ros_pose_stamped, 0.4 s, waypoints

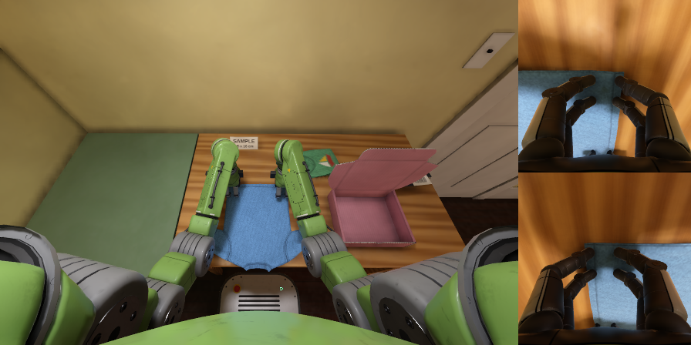R 490 -95 16, 0 0 -100, -100 1 0, 26, tips 19 -21 146, 18 21 147, -18 21 147, -18 -21 147. L 494 109 16, 0 0 -100, 100 0 0, 26, tips 18 22 146, 18 -21 147, -18 -21 147, -18 21 146. Base. Head 0 57. Camera 100 0 756, 54 0 -84, 0 -100 0
right_pose: {position: {x: 0.4902, y: -0.0949, z: 0.0163}, orientation: {x: 0.705, y: -0.709, z: -0.001, w: 0.002}}
right_gripper: {position: 0.0264}
right_thumb: {thumb_x: 0.0192, thumb_y: -0.0214, thumb_z: 0.1464}
right_index: {index_x: 0.0184, index_y: 0.0211, index_z: 0.1467}
right_middle: {middle_x: -0.0184, middle_y: 0.0211, middle_z: 0.1467}
right_ring: {ring_x: -0.0184, ring_y: -0.0209, ring_z: 0.1465}
left_pose: {position: {x: 0.4937, y: 0.1090, z: 0.0162}, orientation: {x: 0.707, y: 0.707, z: -0.002, w: 0.001}}
left_gripper: {position: 0.0265}
left_thumb: {thumb_x: 0.0181, thumb_y: 0.0217, thumb_z: 0.1464}
left_index: {index_x: 0.0184, index_y: -0.0208, index_z: 0.1465}
left_middle: {middle_x: -0.0184, middle_y: -0.0207, middle_z: 0.1465}
left_ring: {ring_x: -0.0184, ring_y: 0.0205, ring_z: 0.1463}
base: {forward: 0.0000, left: 0.0000, turn_left: 0.000}
head: {pan: 0.000, tilt: 0.998}

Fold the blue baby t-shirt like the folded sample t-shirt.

right_pose: {position: {x: 0.5195, y: -0.0969, z: 0.0128}, orientation: {x: 0.705, y: -0.709, z: 0.001, w: 0.001}}
right_gripper: {position: 0.0265}
right_thumb: {thumb_x: 0.0182, thumb_y: -0.0224, thumb_z: 0.1474}
right_index: {index_x: 0.0184, index_y: 0.0209, index_z: 0.1464}
right_middle: {middle_x: -0.0184, middle_y: 0.0204, middle_z: 0.1467}
right_ring: {ring_x: -0.0184, ring_y: -0.0226, ring_z: 0.1467}
left_pose: {position: {x: 0.5226, y: 0.1068, z: 0.0136}, orientation: {x: 0.707, y: 0.707, z: -0.002, w: 0.001}}
left_gripper: {position: 0.0273}
left_thumb: {thumb_x: 0.0191, thumb_y: 0.0227, thumb_z: 0.1474}
left_index: {index_x: 0.0184, index_y: -0.0203, index_z: 0.1466}
left_middle: {middle_x: -0.0184, middle_y: -0.0217, middle_z: 0.1465}
left_ring: {ring_x: -0.0184, ring_y: 0.0232, ring_z: 0.1473}
head: {pan: 0.002, tilt: 0.998}
